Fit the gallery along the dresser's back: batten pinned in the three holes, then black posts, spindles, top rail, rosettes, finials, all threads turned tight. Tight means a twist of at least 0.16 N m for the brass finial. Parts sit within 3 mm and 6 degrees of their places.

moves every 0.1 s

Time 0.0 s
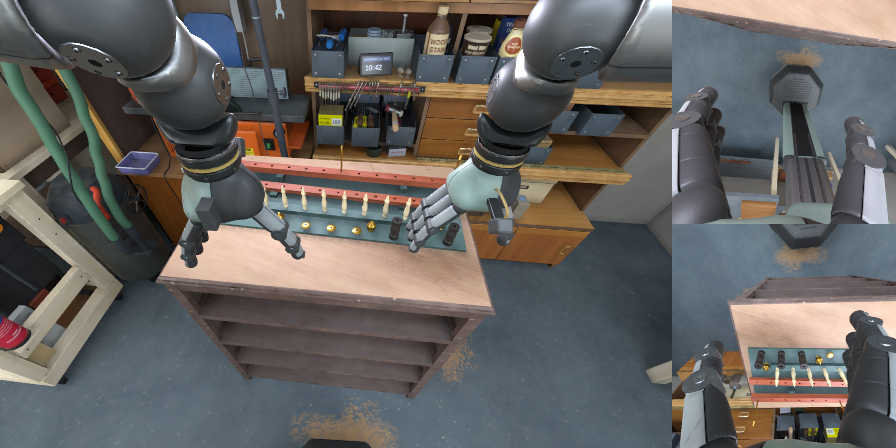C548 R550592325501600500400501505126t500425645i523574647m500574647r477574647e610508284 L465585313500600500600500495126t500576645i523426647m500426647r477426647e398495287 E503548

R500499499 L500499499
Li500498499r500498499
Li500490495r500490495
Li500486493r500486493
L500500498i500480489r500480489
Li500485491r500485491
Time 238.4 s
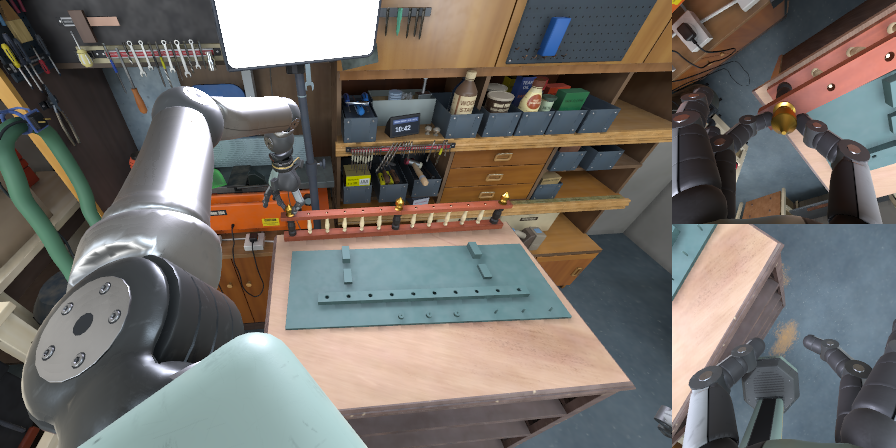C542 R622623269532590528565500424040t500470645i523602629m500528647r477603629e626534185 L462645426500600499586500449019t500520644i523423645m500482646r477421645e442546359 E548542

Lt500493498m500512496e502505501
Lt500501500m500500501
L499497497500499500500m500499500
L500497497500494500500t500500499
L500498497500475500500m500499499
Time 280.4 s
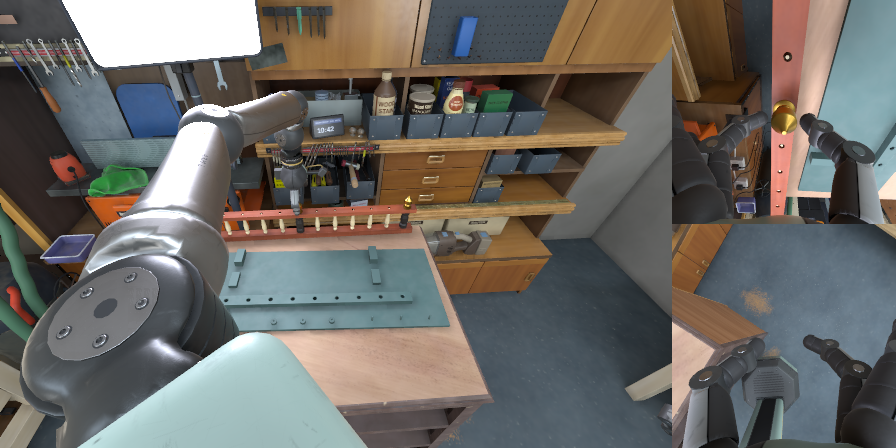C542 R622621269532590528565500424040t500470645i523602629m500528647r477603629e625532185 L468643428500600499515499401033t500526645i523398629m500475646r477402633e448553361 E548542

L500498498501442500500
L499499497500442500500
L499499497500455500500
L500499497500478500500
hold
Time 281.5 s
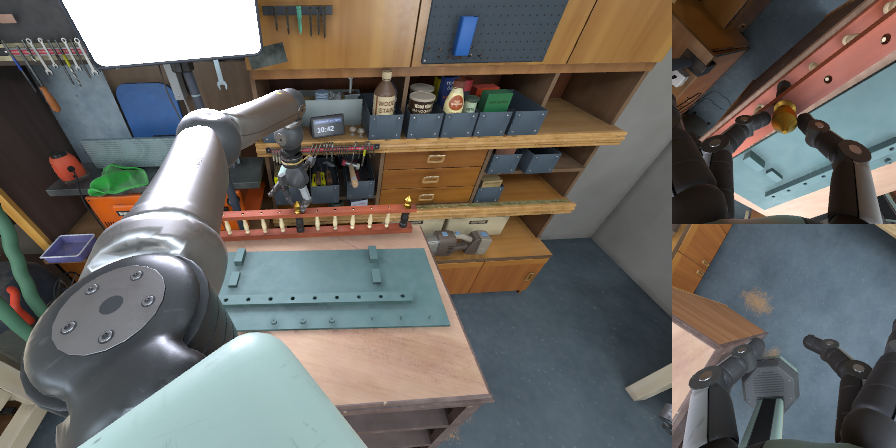C542 R622621269532590528565500424040t500470645i523602629m500528647r477603629e625533185 L468642428500600500577500436026t500522645i523398629m500479646r477402633e447555360 E548542

L500499498500502500500t500499500m500504501
L500499498500505500500m500504500
L500499498500525500500t500493497m500508497
L500499498500546500500t500481493i500505504m500523489r500499499
L500498499500556500500t500472487i500506505m500536479r500502501
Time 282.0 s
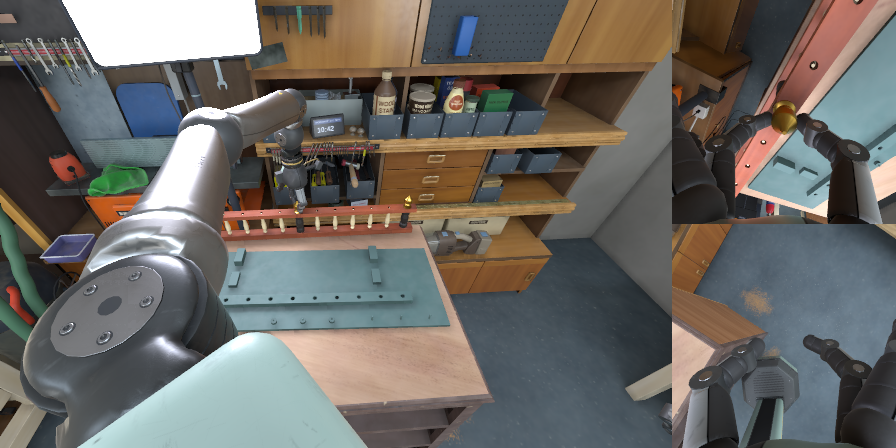C542 R622621269532590528565500424040t500470645i523602629m500528647r477603629e625533185 L468642428500600499540500408020t500520645i523400631m500482646r477403634e448555360 E548542

L500497499501558500500t500471486i500506505m500539477r500504503
L501497498501558500500i500506505m500539477r500505503
L501497498500558500500t500472486i500507505r500503502e506493502
L501497498500559500500i500507505
L501496498501558500500i500507504r500499499
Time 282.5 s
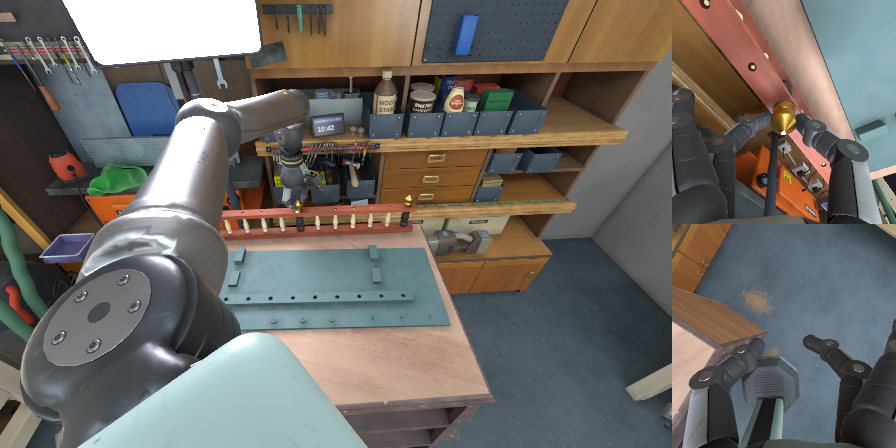C542 R622620269532590528565500424040t500470645i523602629m500528647r477603629e625532185 L469642428500600500437500423019t500519644i523410639m500482646r477413641e448551360 E548542

L501496498501558500500i500507504
L501496498500559500500i500507504
L501496498500558501500i500507504e508492502
L501496498501558500500e507493500
L500496497500558500500e505496501
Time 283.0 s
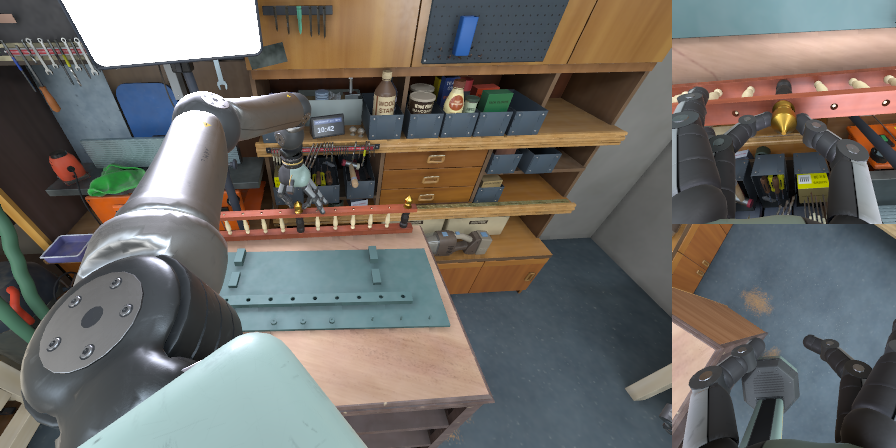C542 R622621269532590528565500424040t500470645i523602629m500528647r477603629e625533185 L469643428501600500402501520019t500519644i523419644m500482646r477416643e448548360 E548542

L500496497500558500500e503500502
L500496497501559501500e503501501
L500496497501558501500e503501501
L499496497500558501500e504501502
L499496497500559500500e505499501
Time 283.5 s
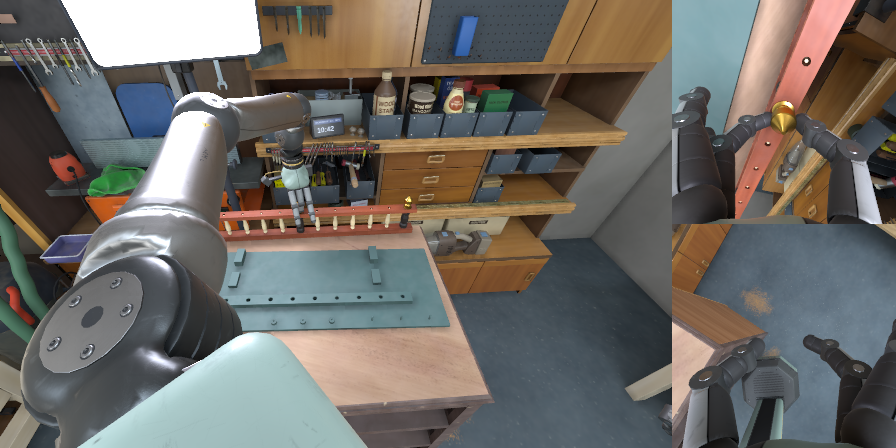C542 R622621269532590528565500424040t500470645i523602629m500528647r477603629e625533185 L469643428500600499473501596019t500519644i523420645m500482646r477416643e447548360 E548542

L499496498501558500500e504499500
L499496498501558501500e503501501
L499496497501558501500e506501500
L499496497500559500500e506502501
L499496498500558500500
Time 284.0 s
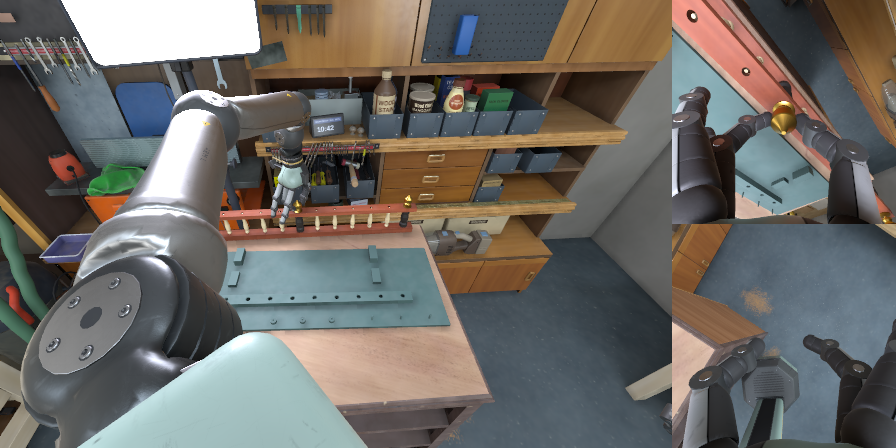C542 R622620269532590528565500424040t500470645i523602629m500528647r477603629e625533185 L469643428500600499573501568019t500519644i523420645m500482646r477416643e448548360 E548542

L499497498501557500500
L499496497501558500500e503499500
L499496498501558500500e502503501
L499496498501558500500e505498500
L499496498500554500500e505494501
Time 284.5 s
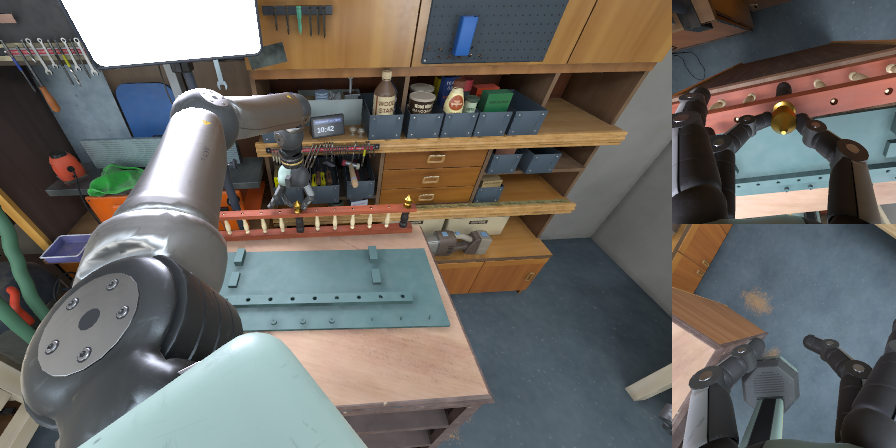C542 R622621269532590528565500424040t500470645i523602629m500528647r477603629e625532185 L469643428500600500595500468019t500519644i523420645m500482646r477416643e448547360 E548542

L499496498500534500500
L499496498501513500500
hold
Lt500475488i500501500m500536479r500496497
Lt500472486m500540476
Lt500478491m500532484r500496498
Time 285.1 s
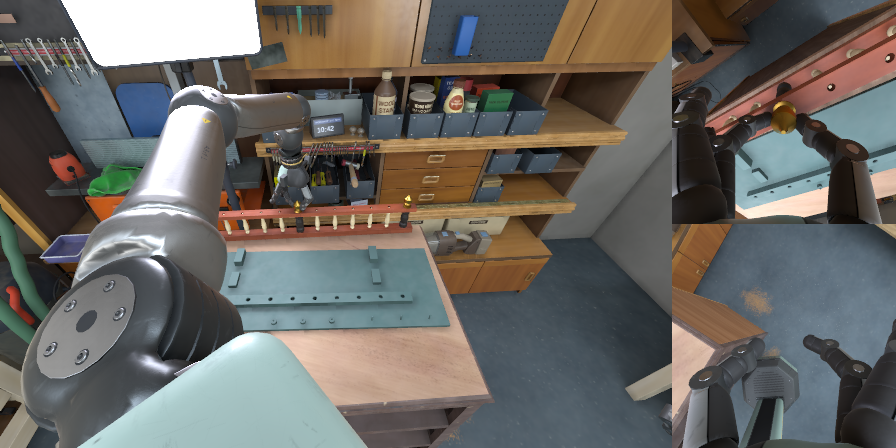C542 R622621269532590528565500424040t500470645i523602629m500528647r477603629e625533185 L469643428501600500586500449019t500519644i523421645m500482646r477416643e447546360 E548542

Lt500492497i500499500m500512496r500498499
L500496497500499500500t500501500m500500501r500499500
Lm500499500
L500497498500495500500
L500498498500475500500t500500499m500500499
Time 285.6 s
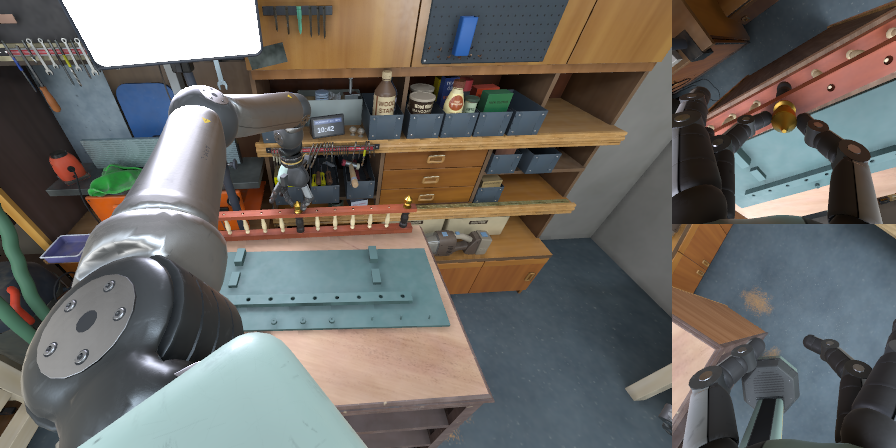C542 R622621269532590528565500424040t500470645i523602629m500528647r477603629e625533185 L469642428500600500588499453024t500522645i523420645m500480647r477415643e448546360 E548542

L500499498500454500500t500503499i500496498m500497499r500498499
L499500497500444500500t500505500i500490494m500495500r500492495
L499500497500441500500t500505500i500488492m500495500r500490493
L500499497500442499500t500503500i500488492m500497500r500490492
L501499497500443499500i500487491m500499500r500492494
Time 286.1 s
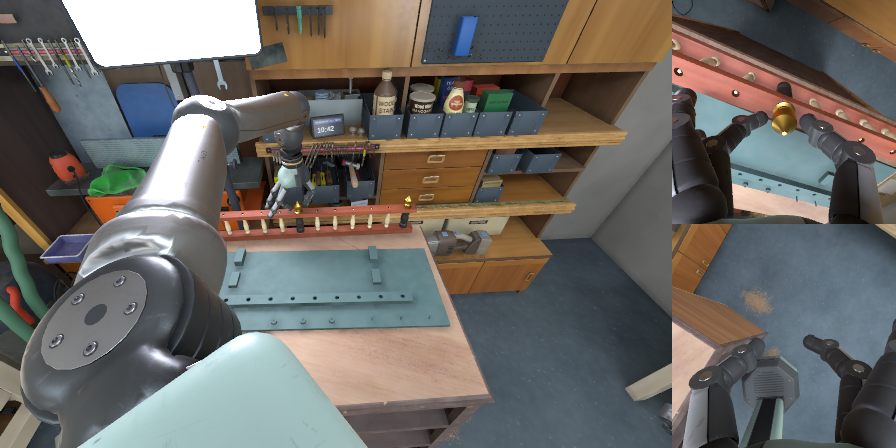C542 R622621269532590528565500424040t500470645i523602629m500528647r477603629e625533185 L469643428500600500592500538033t500526645i523410639m500475646r477408638e447550360 E548542

L500499497500442500500
L500499497499441500500i500494495
L500499497500442500500i500497497r500496496
L501499498500442500500r500496496
L500499498500442499500e505500500
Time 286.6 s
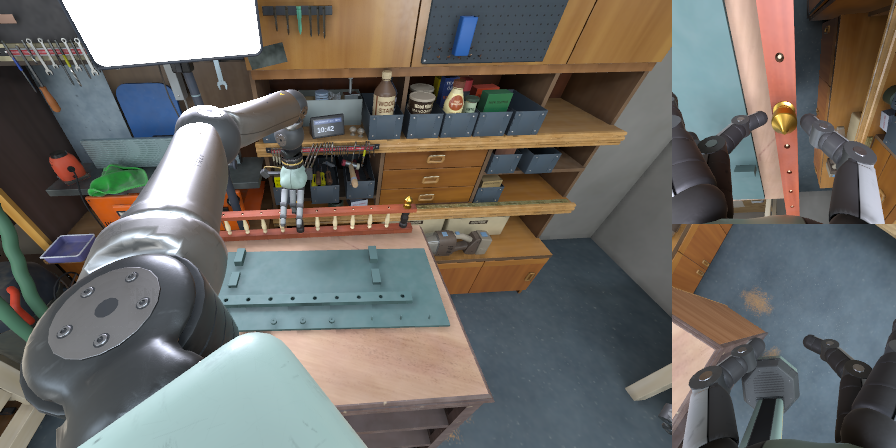C542 R622621269532590528565500424040t500470645i523602629m500528647r477603629e625533185 L469643428500600500498500600034t500527645i523398630m500475646r477402634e447554360 E548542

L500498498500442499500i500499499r500495496
L500498498500443500500e506499500
L500499498500441500500r500497497
L500497498500442500500r500497497e505501501
L499499497499441500500r500497497
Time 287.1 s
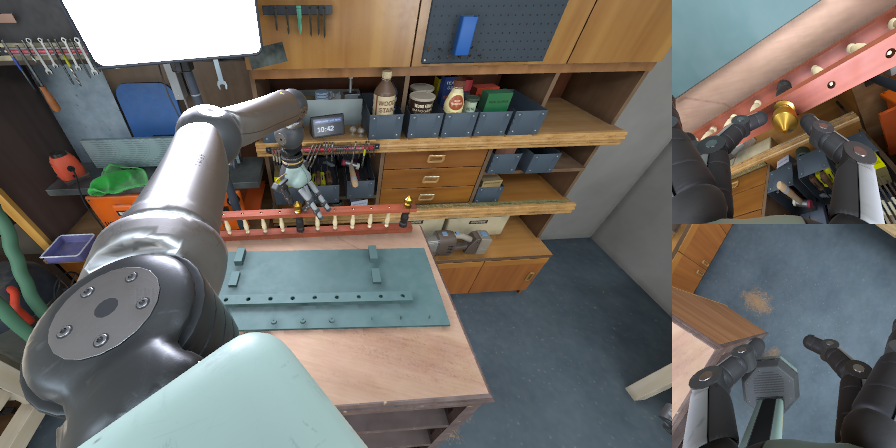C542 R622621269532590528565500424040t500470645i523602629m500528647r477603629e625533185 L469642428500600500410500544034t500527645i523398629m500475646r477401632e447553360 E548542

L500499498500442500500r500497498e507500500
L500499498500441500500
L500498498500442499500r500497497e503499501
L499499497500442499500r500498498
L499498498500442500500e505500501
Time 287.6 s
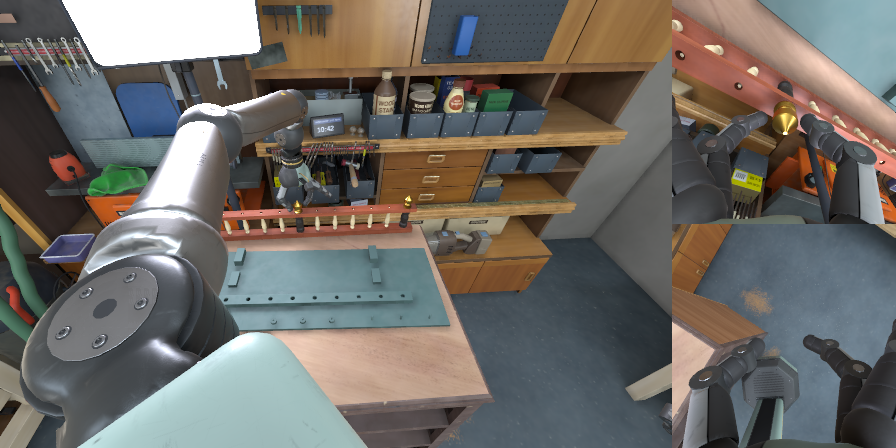C542 R622620269532590528565500424040t500470645i523602629m500528647r477603629e625532185 L469642428501600500420500440034t500527645i523398629m500475646r477398629e447553360 E548542

L499499498500442500500
L501498498500441500500e505500502
L499499497500441500500
L500497498500443500500e504500502
L499499497500441500500
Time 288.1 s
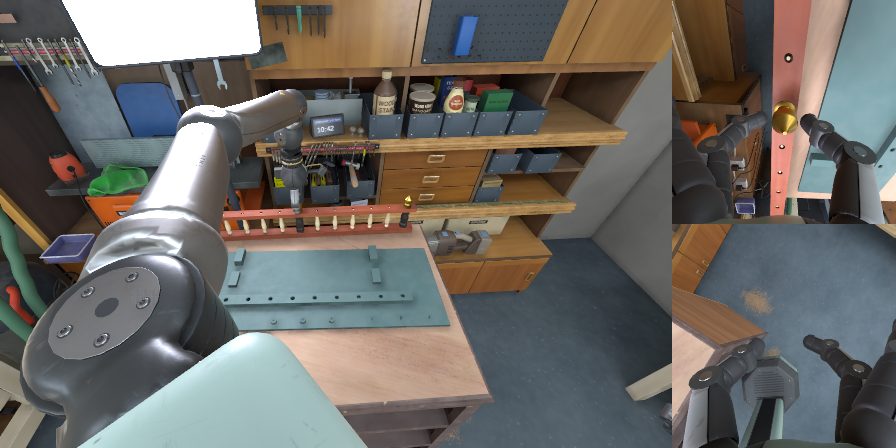C542 R622620269532590528565500424040t500470645i523602629m500528647r477603629e625533185 L469642428500600500505500400034t500527645i523398629m500475646r477397629e448553360 E548542

L501498497500441500500
L499499497500445500500
L499499497500466500500
L499499498500488500500
hold
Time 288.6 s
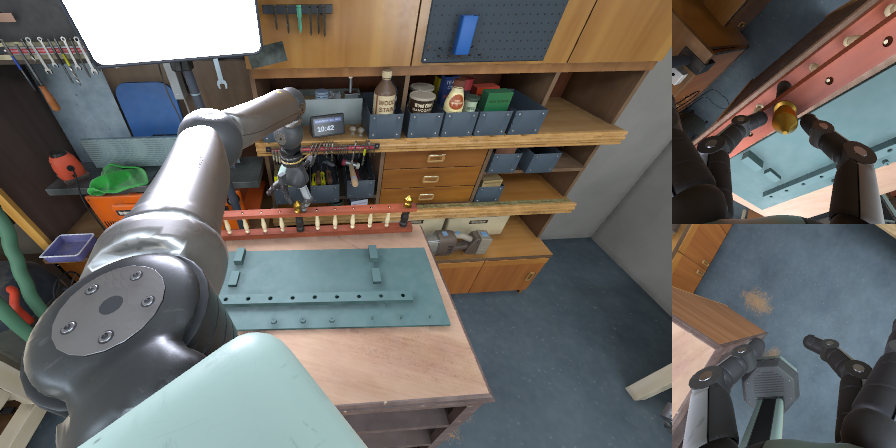C542 R622620269532590528565500424040t500470645i523602629m500528647r477603629e625532185 L468642428500600500579500438034t500527645i523398629m500475646r477397629e448555360 E548542

hold
Lt500499500m500501500
L501498497501501500500t500496500m500504500
hold
L499498498500501500500t500496500m500504500
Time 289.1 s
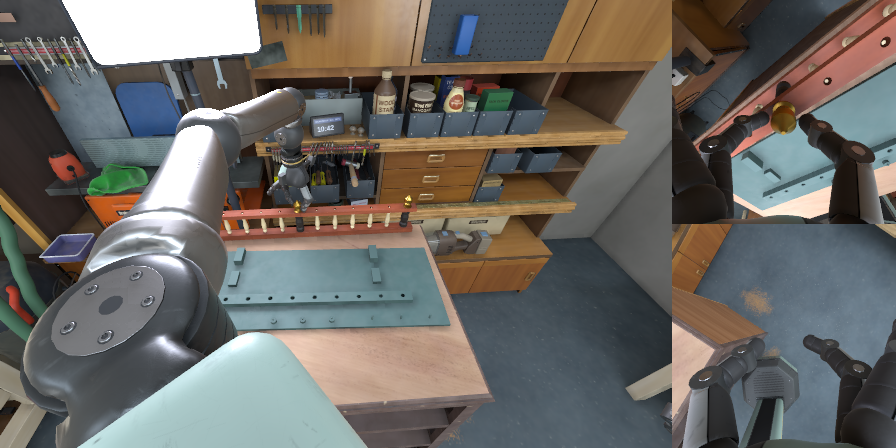C542 R622620269532590528565500424040t500470645i523602629m500528647r477603629e625532185 L469642428500600500578500438029t500524645i523398629m500478646r477397629e447555360 E548542

L499499498500502500500t500496500m500504500
L500499498500506500500t500496500m500504500
L500498498500525500500t500501500m500504500e506496501
L500498498500547500500t500495499i500501501m500508498r500501501
L500498499501558500500t500484494i500504504m500524490r500505505
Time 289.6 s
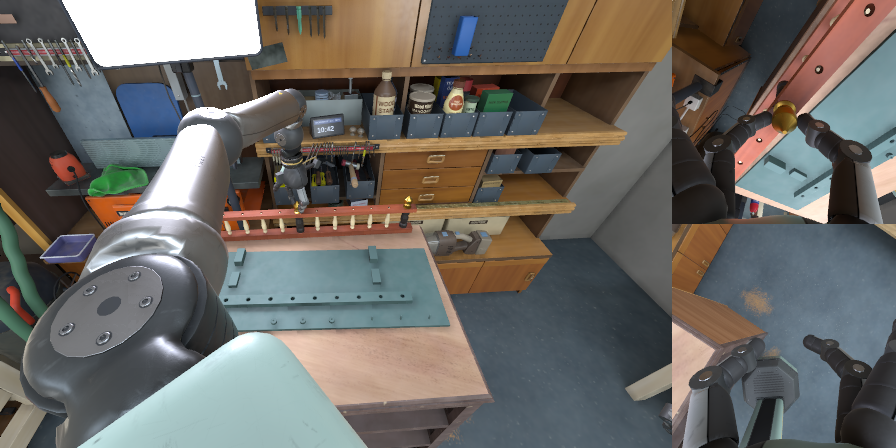C542 R622621269533590528565500424040t500470645i523602629m500528647r477603629e625533185 L468643428500600500549500413023t500522645i523398629m500481647r477397629e448554360 E548542

L500499498501559500500t500474488i500506505m500536480r500506505
L501498498500560500500t500472486i500506505m500538477r500506505e506493502
L500498498500558500500t500471486i500506505m500539476r500506505
L500497498501546500500t500472487i500506505r500506505
L500497498501533500500i500507505r500507505
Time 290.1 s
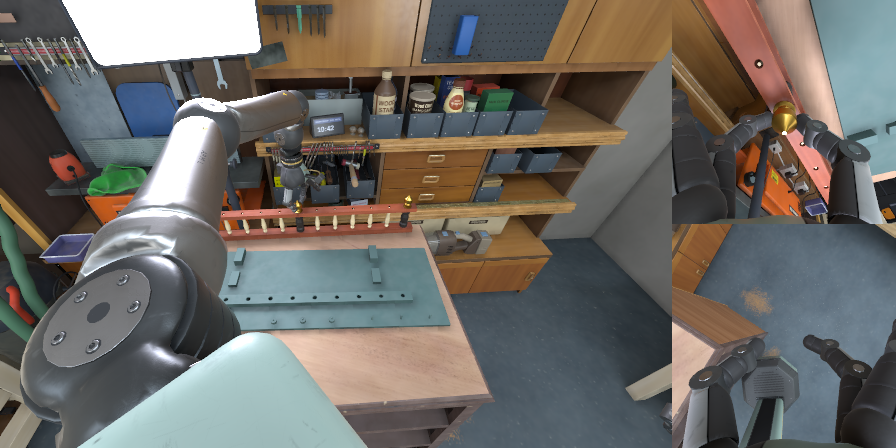C542 R622620269532590528565500424040t500470645i523602629m500528647r477603629e625532185 L469642428500600500450500414019t500520644i523405636m500483646r477406636e447551360 E548542

L500497498500528501500
L500497498500527501500
L501497498500527500500i500504502r500503502
L500497498500527500500i500504503r500503502
L500497498500527500500i500505503
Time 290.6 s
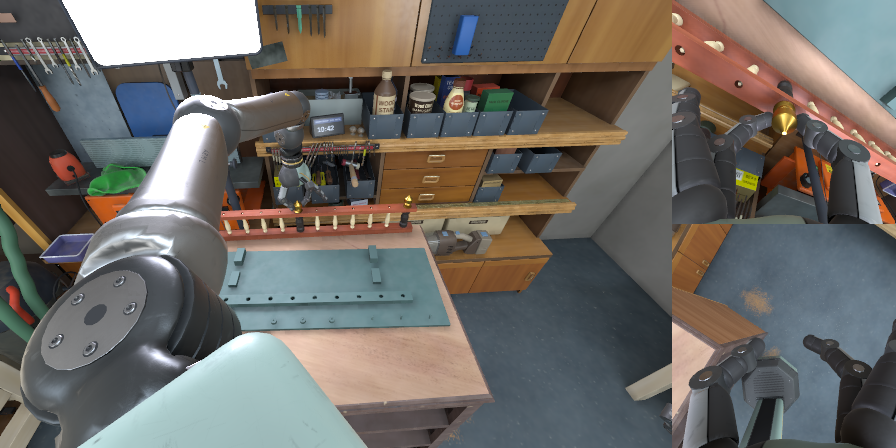C542 R622620269532590528565500424040t500470645i523602629m500528647r477603629e625532185 L469642428500600500416500446019t500520644i523413641m500483646r477412640e448550360 E548542

L500497498500527500500
L500497498501528500500i500500499
L500497497501528500500i500500499
L500497497500527501500i500502501
L500497498500527501500i500505502
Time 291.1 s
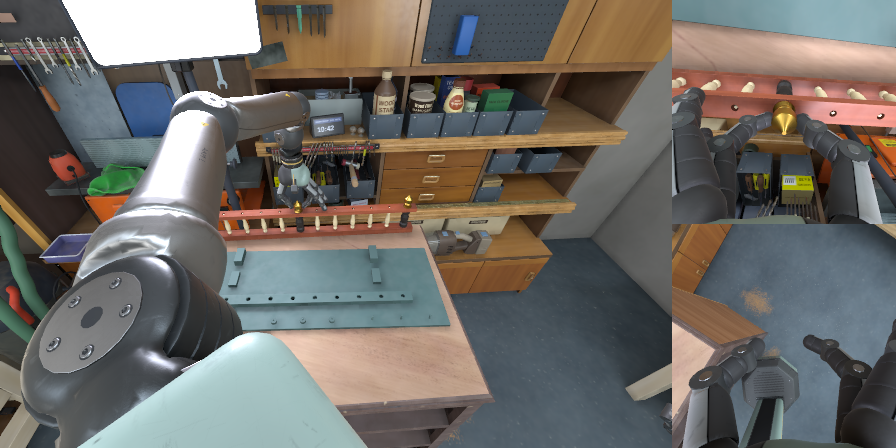C542 R622620269532590528565500424040t500470645i523602629m500528647r477603629e625532185 L469643428500600500400500500019t500520644i523416642m500483646r477414642e448548360 E548542

L501497498500528500500
L501497497500527500500e503502502
L500497498501527500500i500502501
L500497498501527500500
L500497497500527501500
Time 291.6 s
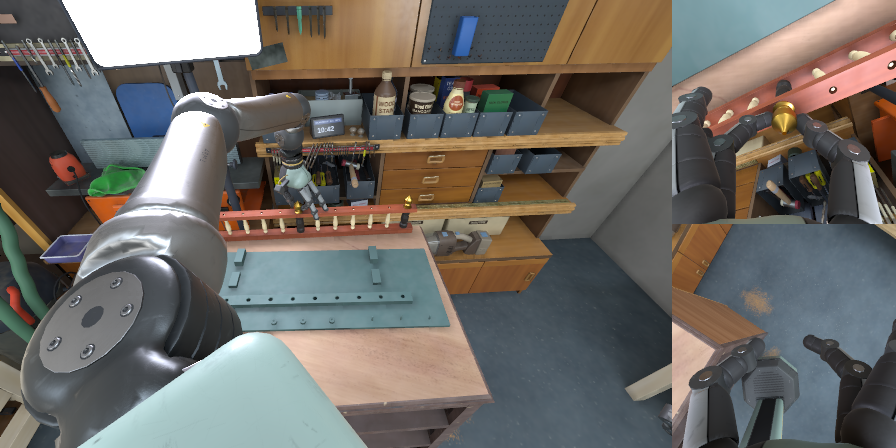C542 R622621269532590528565500424040t500470645i523602629m500528647r477603629e625533185 L469643428501600500413501550019t500520644i523422645m500483646r477414642e447548360 E548542

L500497497500527501500
L500497498500528500500e506503501
L500497498501528500500
L500497498501527500500
L500497498500527500500
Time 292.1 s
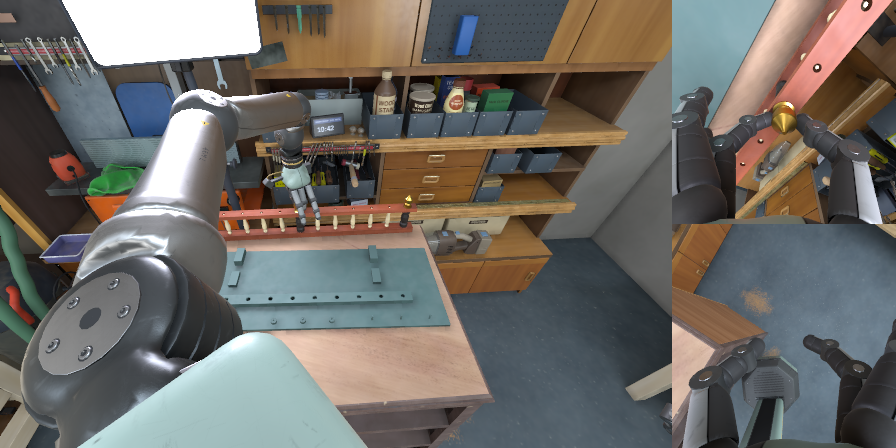C542 R622620269532590528565500424040t500470645i523602629m500528647r477603629e625532185 L469643428501600500449501586019t500520644i523422645m500483646r477414642e447548360 E548542

L500497498500527501500e507502502
L500497498501527501500
L500497498501528500500
L500496498501527500500
L500497498500527500500e504503502
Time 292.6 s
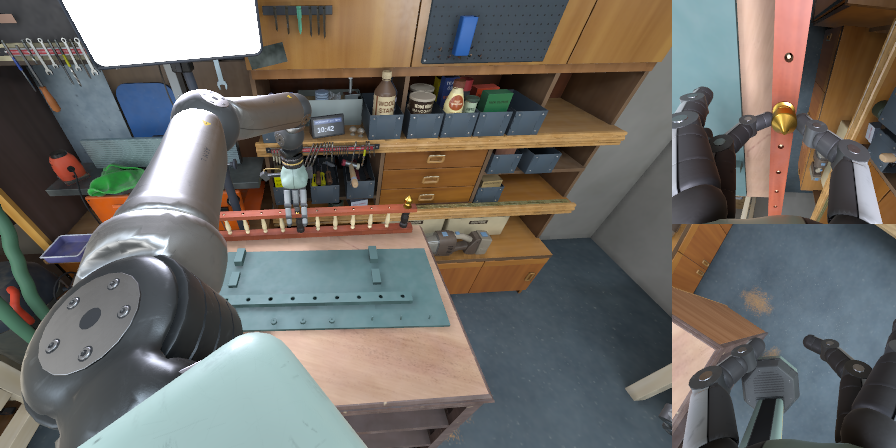C542 R622621269532590528565500424040t500470645i523602629m500528647r477603629e625533185 L469643428500600500498500600019t500520644i523422645m500483646r477414642e448547360 E548542

L500497498500528500500
L500496498501528500500
L500497498501527500500e501502501
L500497498501527500500
L499496497500527500500
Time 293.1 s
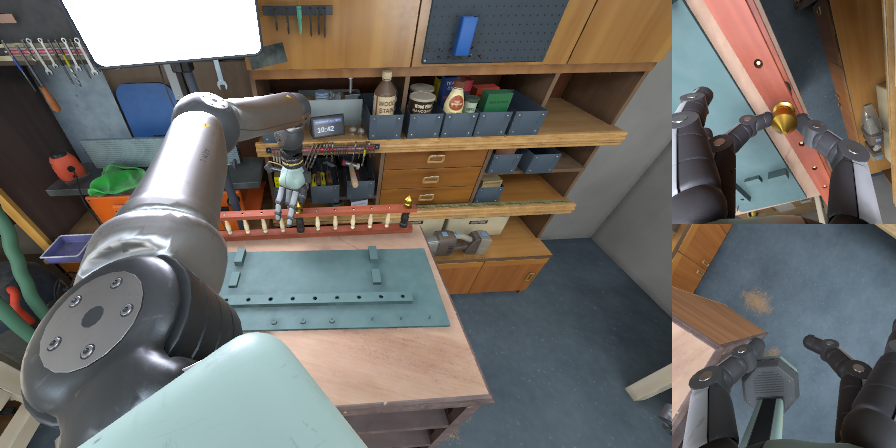C542 R622621269532590528565500424040t500470645i523602629m500528647r477603629e625533185 L469643428500600500548500588019t500520644i523422645m500483646r477414642e448549360 E548542

L500496498500528500500
L500497498501528500500e504503500
L500497497501527500500
L499496497501527500500
L499497498501527500500e505501500
